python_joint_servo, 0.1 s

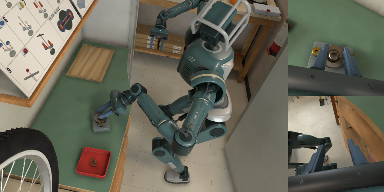R joints 26 108 -30 137 -26 47 -76, 291 -197 91, 9 81 -57, 99 -10 1, 50. L joints 83 73 -81 125 -140 75 74, 516 338 68, 76 22 -62, 28 -96 -1, 32. Torso joints 278. Base. Camera 361 1105 1009, -2 -70 -72, -99 -8 11
right.servo_j([0.461, 1.886, -0.530, 2.388, -0.460, 0.821, -1.320])
right.gripper.move(0.050)
left.servo_j([1.447, 1.265, -1.420, 2.189, -2.444, 1.317, 1.291])
left.gripper.move(0.032)
torso.move(0.278)
base.move(0.000, 0.000, 0.000)

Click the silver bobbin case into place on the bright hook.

right.servo_j([0.463, 1.888, -0.532, 2.390, -0.459, 0.820, -1.321])
left.servo_j([1.497, 1.306, -1.371, 2.230, -2.360, 1.363, 1.246])
left.gripper.move(0.072)
